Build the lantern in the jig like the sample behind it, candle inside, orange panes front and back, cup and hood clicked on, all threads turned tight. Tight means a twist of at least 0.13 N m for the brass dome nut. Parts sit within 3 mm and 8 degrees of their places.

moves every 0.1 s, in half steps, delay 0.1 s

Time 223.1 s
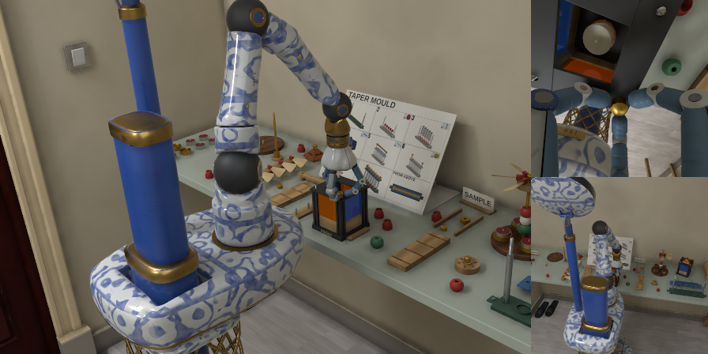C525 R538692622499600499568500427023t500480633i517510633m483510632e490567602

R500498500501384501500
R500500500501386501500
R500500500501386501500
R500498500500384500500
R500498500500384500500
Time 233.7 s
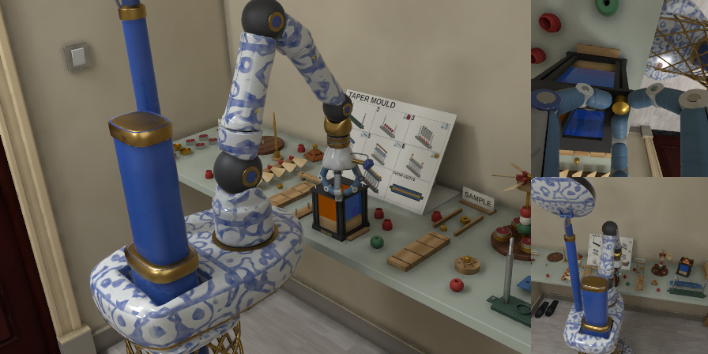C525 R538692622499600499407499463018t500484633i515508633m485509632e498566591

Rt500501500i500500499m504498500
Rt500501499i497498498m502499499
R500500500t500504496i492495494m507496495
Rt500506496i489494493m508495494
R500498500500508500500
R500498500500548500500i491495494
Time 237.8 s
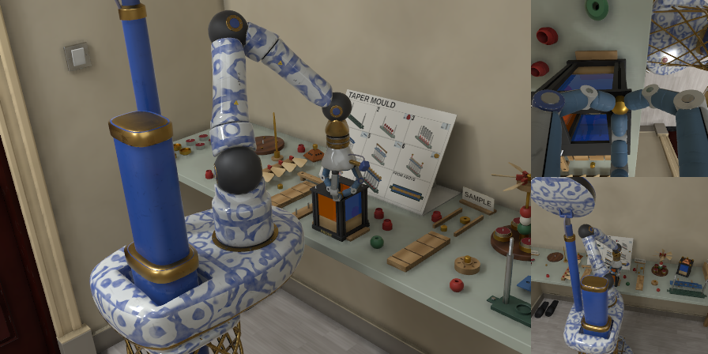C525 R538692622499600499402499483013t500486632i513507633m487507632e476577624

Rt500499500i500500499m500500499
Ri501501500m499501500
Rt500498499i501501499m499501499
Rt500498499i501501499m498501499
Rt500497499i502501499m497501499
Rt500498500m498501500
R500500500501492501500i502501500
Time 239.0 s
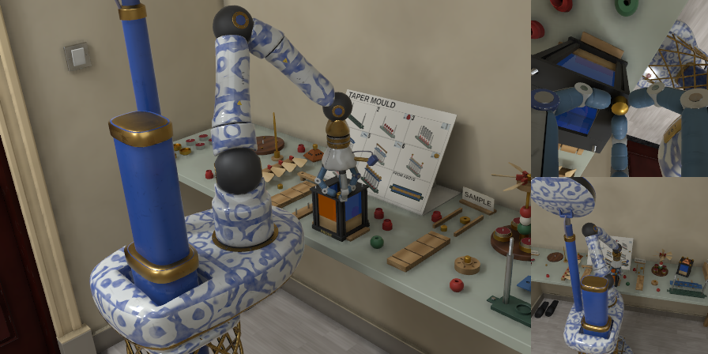C525 R538692622499600500434499425023t500481632i517510633m483510632e482572615

R500500500501380501500
R500498500500380500500
R500498500500382500500
R500500500501380501500
R500500500501382501500
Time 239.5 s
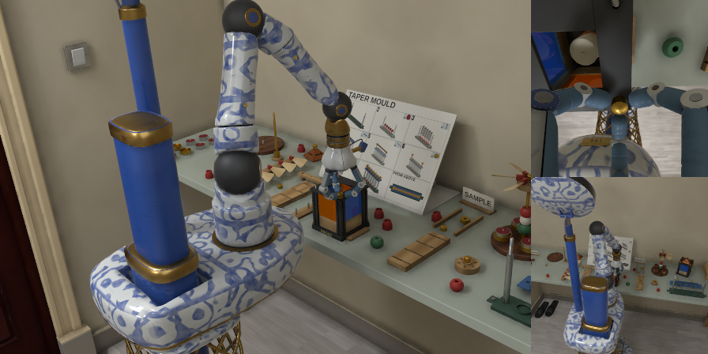C525 R538692622499600499537500407023t500481632i517510633m483510632e488568605

R500500500501382501500
R500500500501380501500
R501500499501380501500
R501500499500380500500
R500500500500380500500
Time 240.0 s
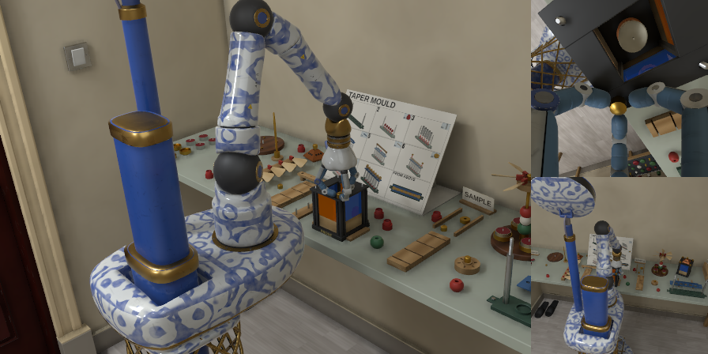C525 R538692622499600499600501491023t500481632i517510633m483510632e492567600

R499498501501380501500
R499498499501382501500e506498492
R499500499501380501500
R500500500501382501500
R501500501500380500500
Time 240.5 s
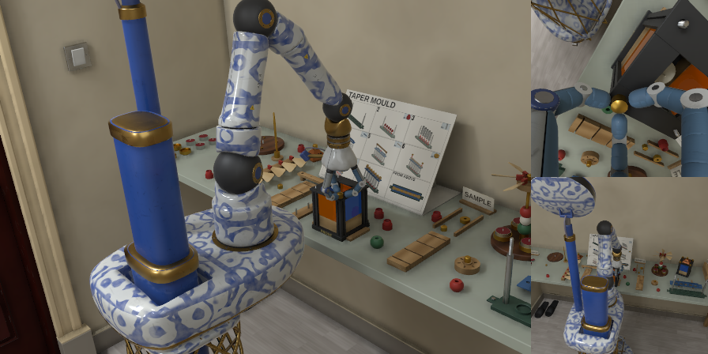C525 R538692622499600500553501585023t500481632i517510633m483510632e494566597

R500500500500380500500
R500500500501380501500
R500500500501380501500
R500500500501380499500
R500500500501380499500
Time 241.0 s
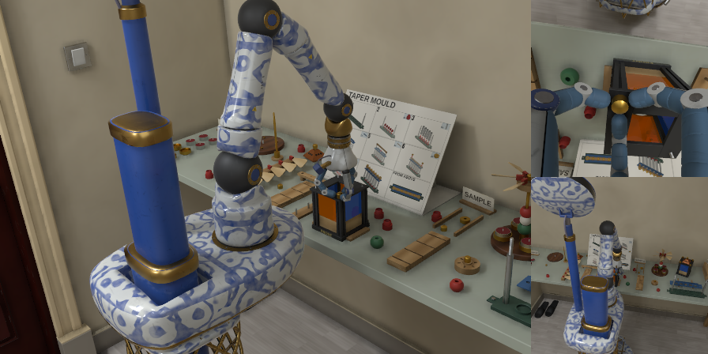C525 R538692622498600499449500586023t500481632i517510633m483510632e497566594

R500498500500388500500t500503500i497499500m502499500
R500498500500430500500t500505500i496498500m504498500
R500500500500472500500i496498500
Rt500504500i496498500m504498500
R500500500t500499500i500500499m504498500
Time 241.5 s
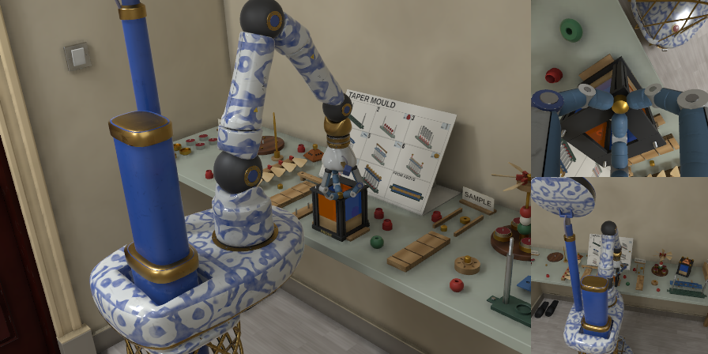C525 R538692622499600499407499537016t500485633i514508633m486508632e498566593

Rt500499500i499499499m501500500
Rt500503498i494496496m504497497
Rt500507496i490494494m508495494
R500500500500508500500
R500500500500550500500
R500500500500594500500m507496495
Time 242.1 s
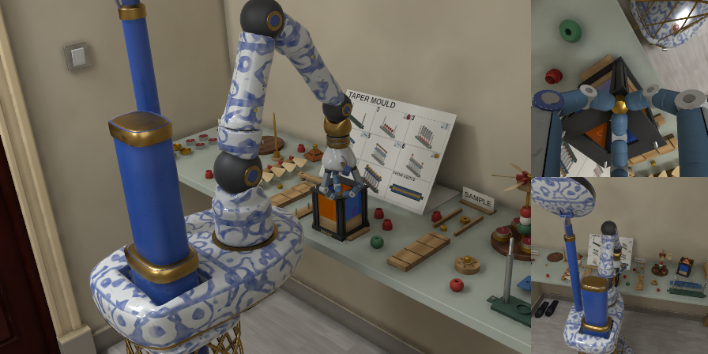C525 R538692622499600499414499550013t500486632i513507632m488507632e497566593

R500498500500616500500t500506496
R500498500500620500500i490495493m509495493
R500500500500620500500t500508495i489494492e489502515
R500500500499620501500i488494492m510494492
R500498500499622501500
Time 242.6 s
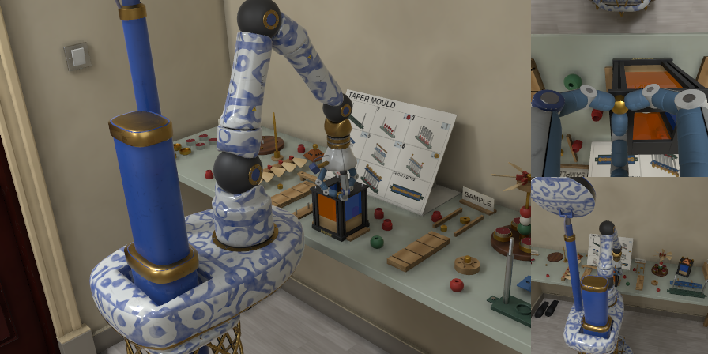C525 R538692622498600500504500600013t500486632i513507632m488507631e495566596

R500498500499622499500
R501498501499620499500
R501498501499620499500
R501498501500620500500
R500498500500622500500
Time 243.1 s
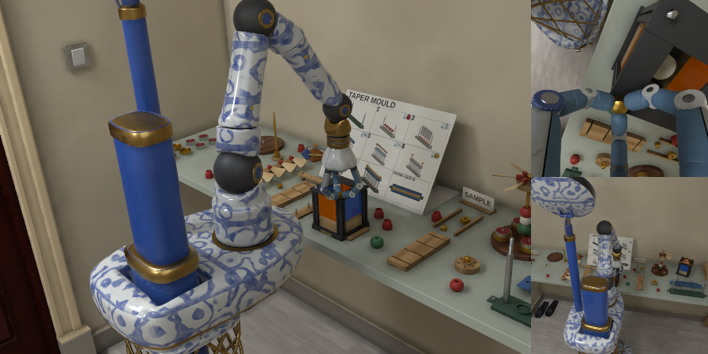C525 R538692622499600500591501541013t500486632i513507632m488507631e493567599

R501498501500622500500
R501498501499620499500e485504522
R501498501499620499500
R501500501500620500500
R501500501500620500500
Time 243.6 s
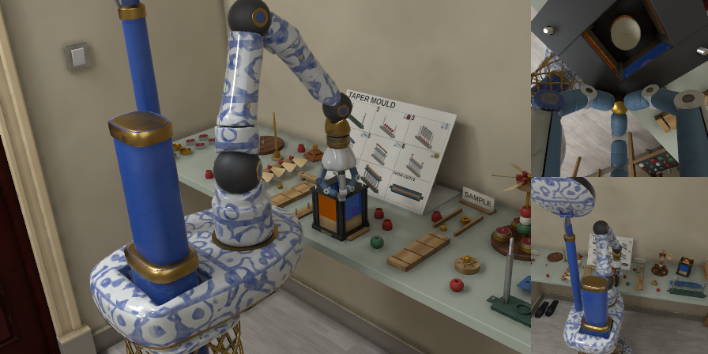C525 R538692622499600500577501437013t500486632i512507632m488507631e490567604

R501498501499620499500
R501498501499620499500
R501500499500622500500
R501500499500620500500
R503498500499620499500e471518542
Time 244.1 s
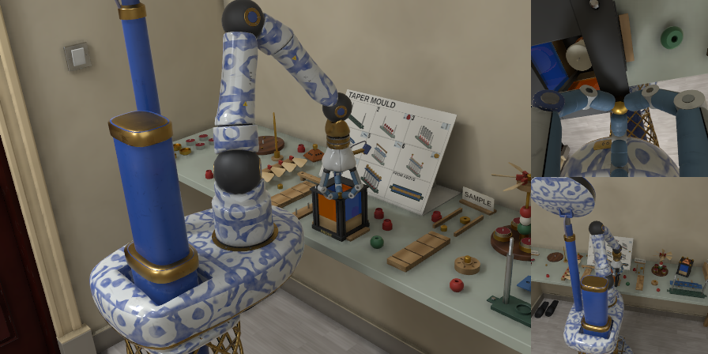C525 R538693622499600500478500402013t500486632i512507632m488507632e485570610

R501498501497620500500
R501498501499620501500
R500498500500622500500
R500500500499612499500e463536554
R500498500499570499500
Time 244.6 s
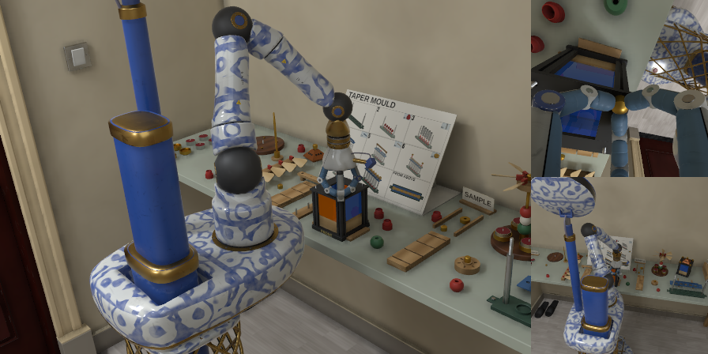C525 R538693622499600500403499475013t500486632i513507632m488507631e477577624

R500498500500526500500
hold
Rt500505496i493495495m507495495
hold
Rt500503498i495497497m504497497
Rt500501500i499500500m501500500
Rt500499500i500501500m500501500
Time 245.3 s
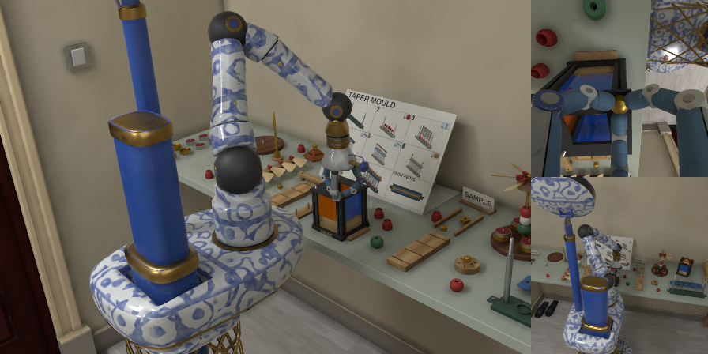C525 R538692622499600500401499486016t500485633i514508633m487508632e476578625

Rt500499500i501501500m499501500
Rt500498499i501501499m498501499
Rt500498499i502501499m498501499
Rt500497499i503501499m497501499
Rt500497500i502501500m498501500
Rt500498501
Rm499501501
R500500500500484500500
R500500500500444500500
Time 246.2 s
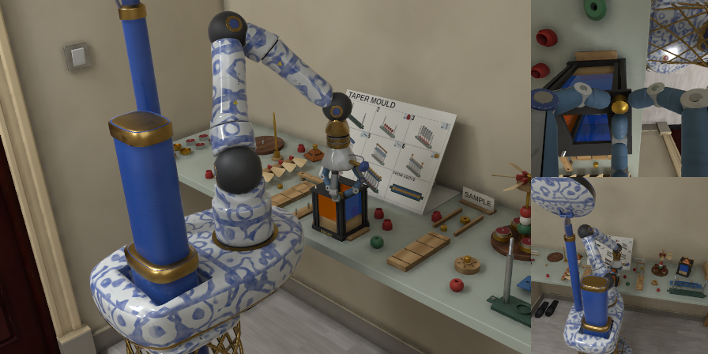C525 R538692622499600500401499485023t500480632i517510632m483510632e476578625

R500500500500408500500
R500498500500394500500
R500498500500392500500
R501498501500392500500
R501500499501392501500
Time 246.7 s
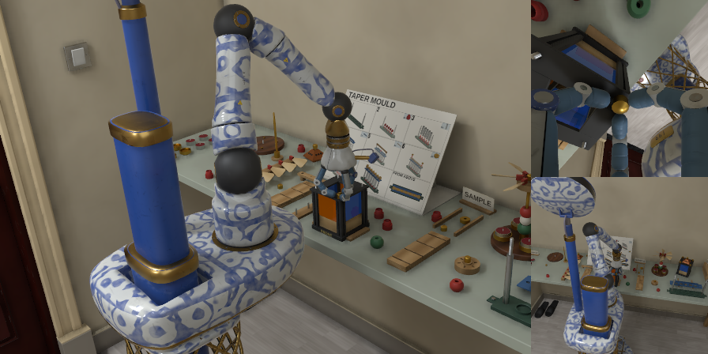C525 R538692622499600499447499415023t500480633i517510632m483510632e482571614

R500500500501394501500
R500500500500394500500
R500498500500394500500
R500498500501394501500
R500500500501394501500
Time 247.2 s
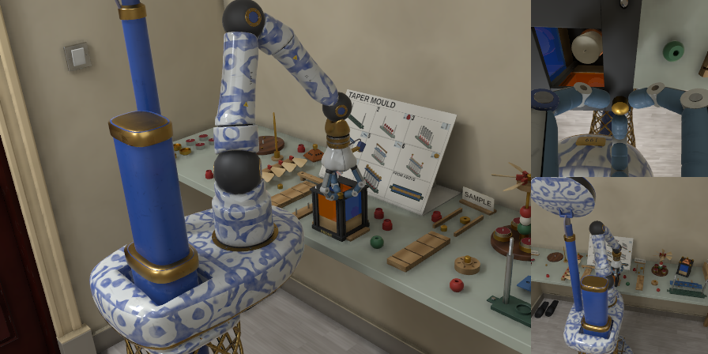C525 R538692622499600499541500409023t500480633i517510632m483510632e488568606

R500500500501392501500
R500500500500392500500
R500500500500392500500
R500500500501392501500
R500500500501410501500t500505500i497498500m503498500
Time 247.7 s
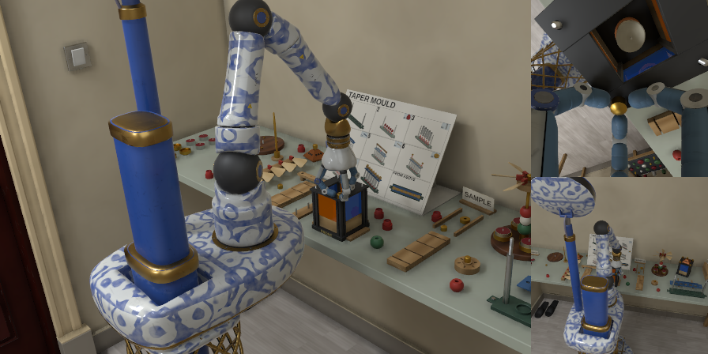C525 R538692622499600499599501485023t500480633i517510632m483510632e492567601

R501498499500450500500i496498500m504498500
Rt500505500m504498500
R500500500t500499499i496498500m504498500
Rt500499499i496498500m499500500
R500500500m499500500
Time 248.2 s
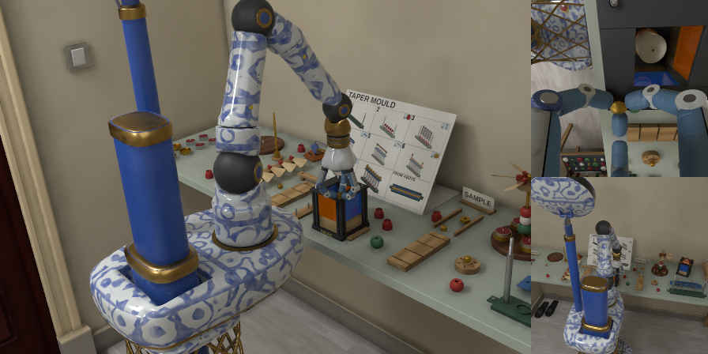C525 R538692622499600499599501517016t500483632i512507633m486508633e492567600

Rt500505498i496498497m506497497
Rt500510495i490494492m512493492
R500500500500512500500t500510494i488493490m514492490e495502507
R500500500500544500500
R500498500500570500500
R500498500500580500500t500510493i487493490m513491489
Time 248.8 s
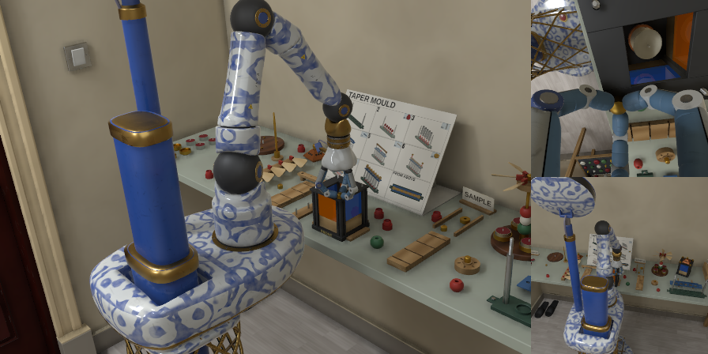C525 R538692622499600499599501489012t500485632i512506632m488508632e491567601

R500500500500582500500t500511493i485493489m515490488
R500500500500582500500t500513492i484492487m516489486
R500498500499582499500m516488486
R499498501499582499500
R499498501500582500500e483506520
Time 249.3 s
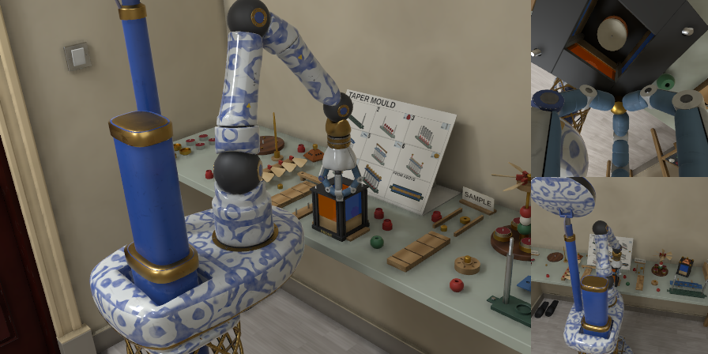C525 R538692622499600499565500424012t500486632i511506632m488509632e489568605

R500498500500582500500
R500498500499582499500t500509493i486494490m513489489
R500500500499580499500
R501500501499582499500t500508495i488495492m511490491
R501498501500582500500
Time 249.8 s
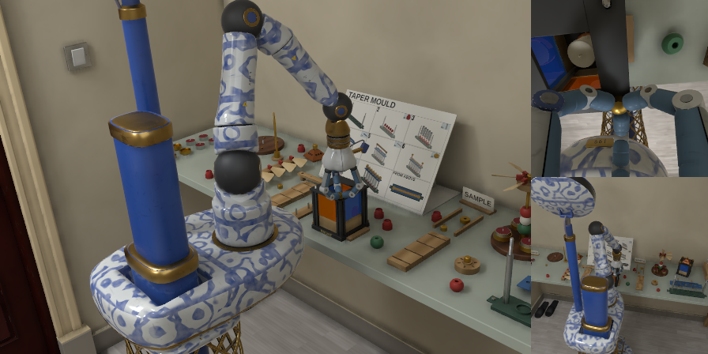C525 R538692622499600500495500400012t500486632i512505632m489510632e485570610

R501498501500570500500t500509494i486495490m512488489
R501500501500540500500t500510493i483495487m513486487
Rt500511492i481495486m514484485
Ri481496486
Rm514483485
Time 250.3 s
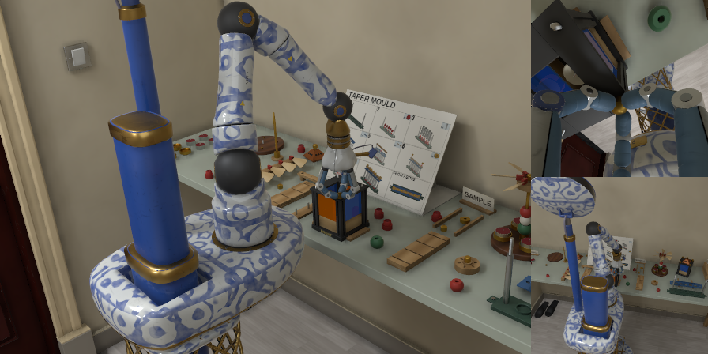C525 R538692622499600500463499407012t500487631i513504632m489511632e483571613

R499500501500512500500
R499500501500548500500
R500500503499566499500i480497486m514482485
R500500503499544499500
hold
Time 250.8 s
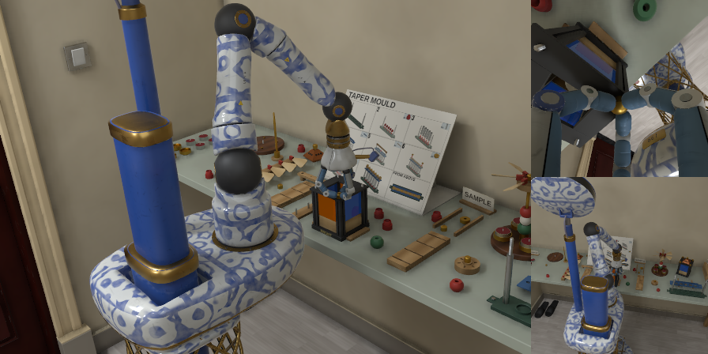C525 R538692622499600500434499425012t500487631i512505632m489511632e480573616

hold
R501500501500506500500t500510493i480497485m513481484
R501500501500538500500
R501500501499566501500
R501500501500552500500i480497486m513480484
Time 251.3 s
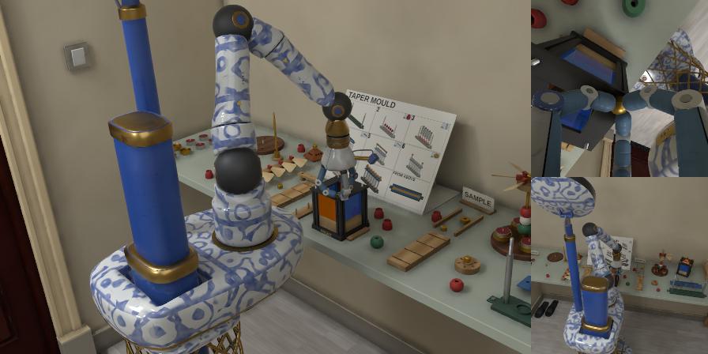C525 R538692621499600500417499444012t500486631i512506632m489511633e479574620

R501500501500522500500
hold
Ri481498486m513479483
Rt500508495i487495491m512485487
Rt500503498i495498497m504494496
Rt500499500i501499500m499500500
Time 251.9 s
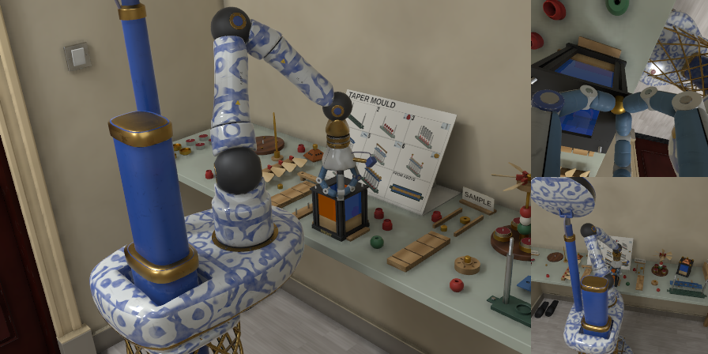C525 R538692621499600500412499452012t500486631i510507631m489512633e478575621

Ri502500500m499501500
Rt500498500i502500500m498501500
Rt500497500i502500500m497501500
Rt500495500i506502500m494501500
Rt500496501i506503501m494499500
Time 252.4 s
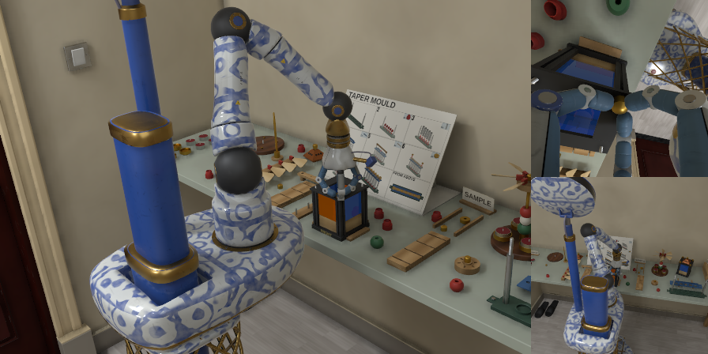C525 R538692622499600500412499452018t500483631i513508632m487514633e478575621

Rt500497501i505503501m496498500
Rm498498500
Ri500500501m499498500
hold
hold
R500488500
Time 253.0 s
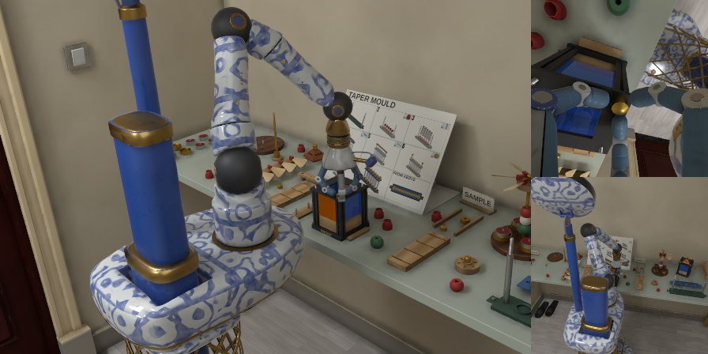C525 R538692622499600500412499452026t500479632i518510633m482511633e478575621

R500474500
R500458500
R500450500
R500454500
R499468499
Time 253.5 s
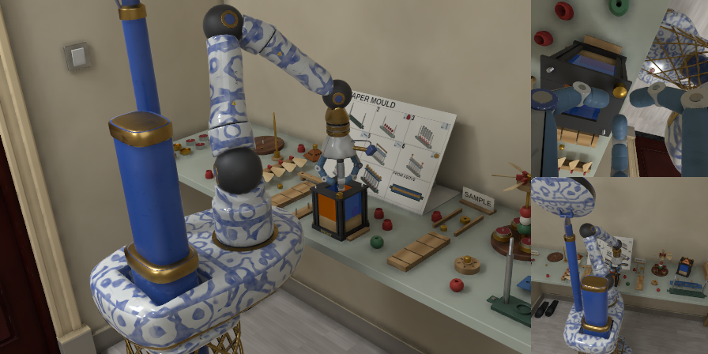C525 R538682622499600500412499452026t500479632i518510633m481511633e473572615

R500484500
R500494500
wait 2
Rt500499501i501501500
Rt500493507i506504506m494503506
Rt500476514i523513514m478513514
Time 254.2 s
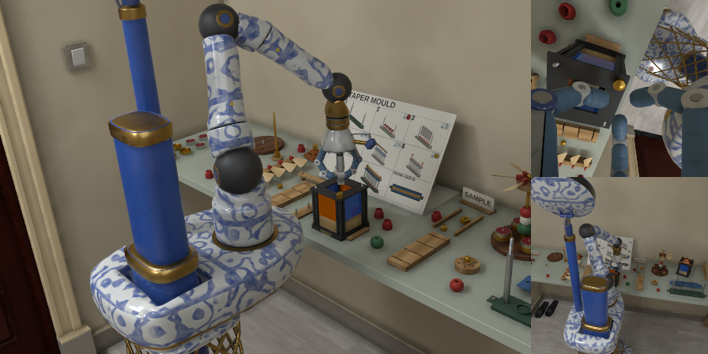C525 R538680622498600500412499452029t500477634i519511634m480511634e472571614

Rt500457515i538522515m463522515
Rt500453508i544525507m456525507
Rt500464500i532518500
Rt500480497i518510497m482510497
Rt500491498
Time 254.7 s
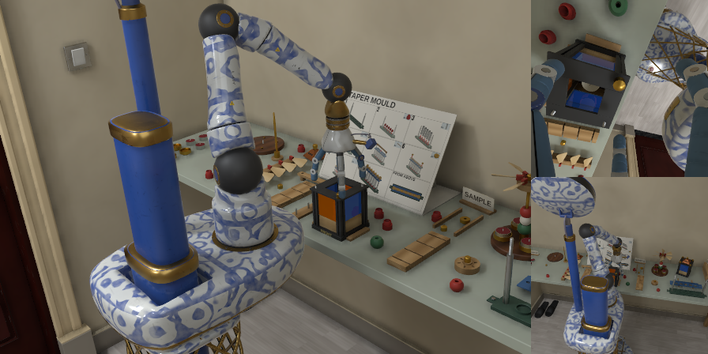C525 R538680622498600500412499452142t500421647i569539648m432539647e472571614

hold
hold
R508500500500484500500t500508500i497498500m503498500
R517500501500466500500t500513500i492496500m508495500
R531502502500442500500t500512500i490495500m510494500
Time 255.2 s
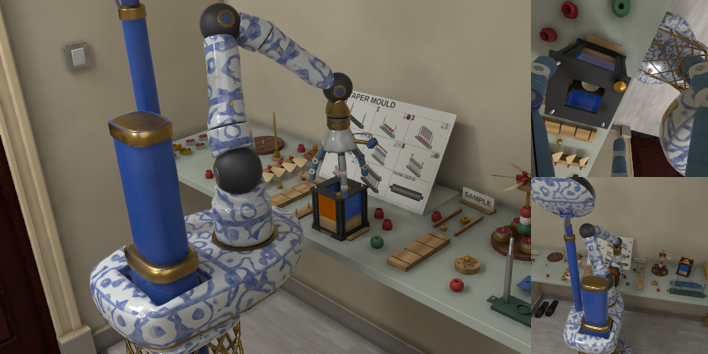C525 R540680622499600500419499442137t500425647i567538647m433538647e474571613

R540502502500422500500t500509499i491495499m509495499
R545502503500410500500t500506499i491495499m509495499
R549500501501404499500t500504500i491495500m510495500
R549502501503402500500t500504500i490494500m511494500
R549502501501402501500t500506500i489494500m511494500
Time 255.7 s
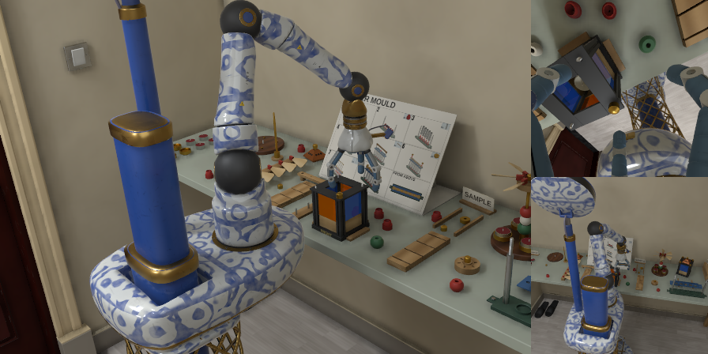C525 R551681622499600500486500401106t500436647i552530647m449530647e488570610

R549502501500400500500t500508500i490494500m510494500
R548502503501402499500t500508500i490494500m511494500
R549502501501400499500t500508500i490494500m510494500
R549502501501400499500t500508500i490494500m510494500
R549502501500400500500t500508500i490494500m510494500
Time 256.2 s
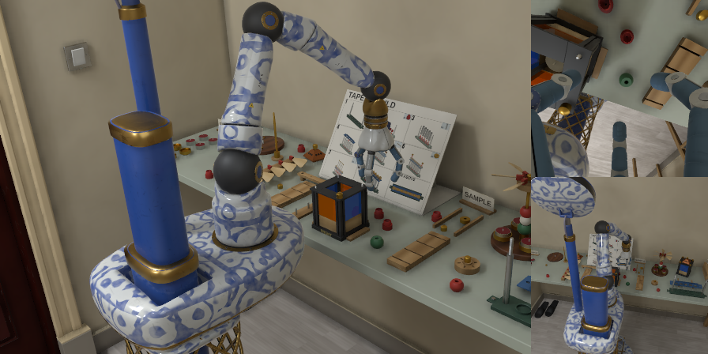C525 R565681622499600500570500429075t500448646i537521647m464521647e499572610

R549502501500402500500t500510500i489494500m510494500e541514504
R549502501500400500500t500512500i489494500m510494500
R549502501501402499500t500512500i489494500m510494500
R549502501501400499500t500512500i489494500m510494500
R548502503500400500500t500512500i495497500m505497500
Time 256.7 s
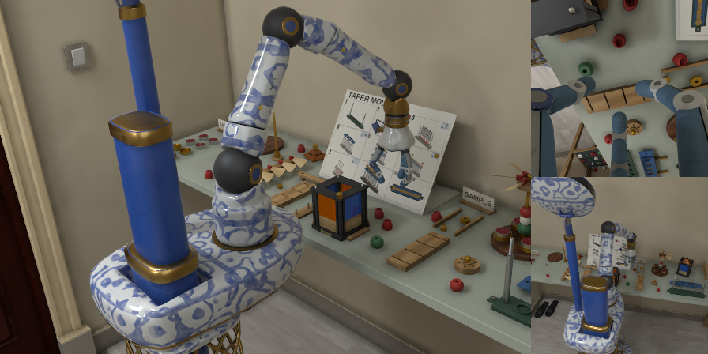C525 R578682623500600500599500512040t500465647i522513647m479512647e511576609

R548502503500402500500t500512500i496497500m504498500
R549502501500402500500t500506500i498499499
R549502501500402500500t500504498i490494496m510495496
R549502501500400500500t500502500i499499500m501499500
R549502501501400499500t500503499i497499499m503498499
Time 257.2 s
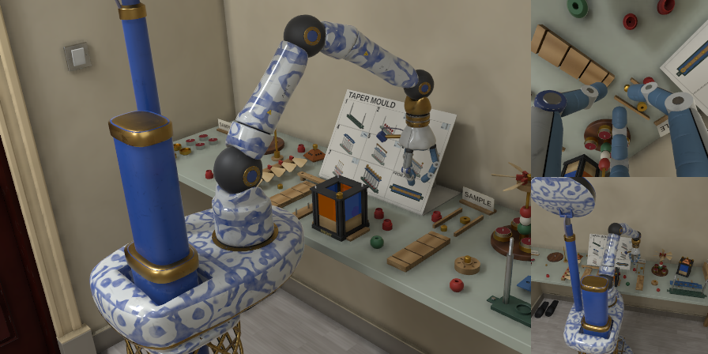C525 R591682623499600499551501586021t500477646i514508645m486508645e523581605

R549502501501402499500t500511496i490494494m511494494e539524490
R548504503500402500500t500502501i503502501m497502501
R548508503500402500500t500503499i497498498m503498498
R545524503501410499500t500497503i508504504m492505504
R538544501501422499500
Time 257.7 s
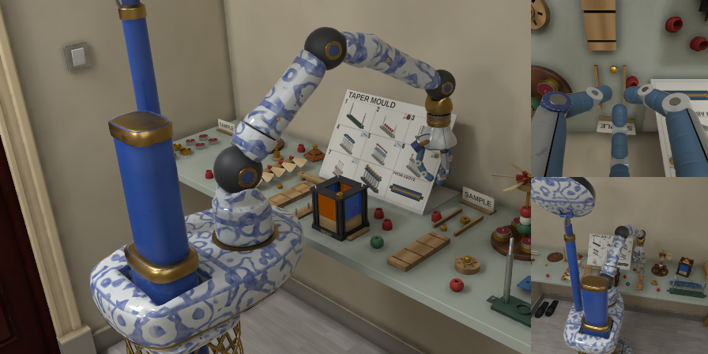C525 R604685623499600500466500594015t500482645i512507644m488507644e534589601

R525570501501446499500
R516586499499470499500t500499500
R506590500500488497500m499500500
R501580501501496499500
R500558500
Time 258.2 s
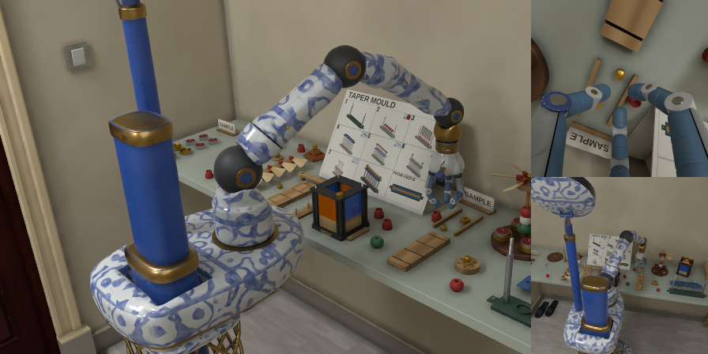C525 R608706623500600500441500581023t500480646i517509647m483510647e543600602

R500538500
R499518499
R499506499
hold
hold
R500508503
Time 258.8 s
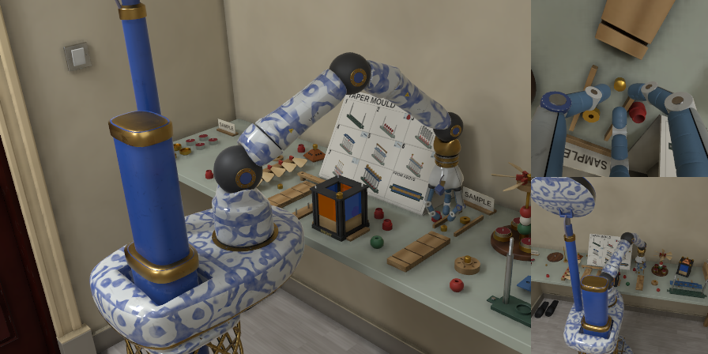C525 R608711623500600500442500581024t500480646i517509647m483510646e545603602

R501516504499502499500
R501512504
hold
hold
hold
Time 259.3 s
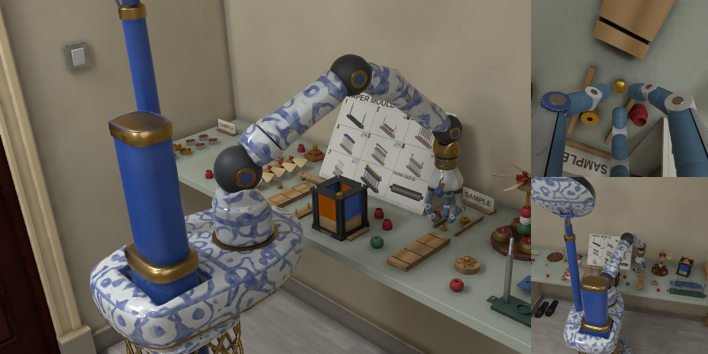C525 R608713624500600500442501582024t500480646i517509647m483510646e545604603

R500510500
R500520500501500501500
R500526500
R500528500501498501500
R500524500
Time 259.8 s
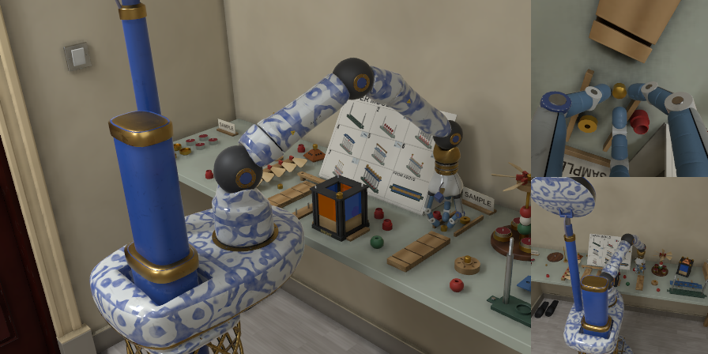C525 R608718624499600500442499581024t500480646i517509647m483510646e547607603

R500518500
hold
R500502500
Rt500502500i498499500m502499500
Rt500504500i496498500m504498500
Rt500504500
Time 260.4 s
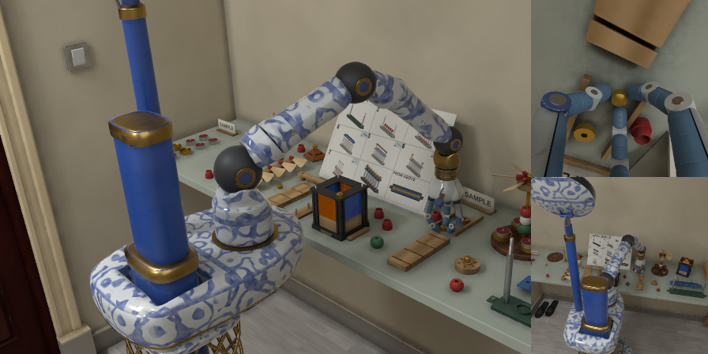C525 R608721624499600500442499581020t500482646i516509647m484509646e548609603

Rt500504500i496498500m504498500
Rt500504500i496498500m504498500
Rt500501499i498499499m502499499
Rt500505497i493496496m507496496
Rt500509495i488493492m512493492
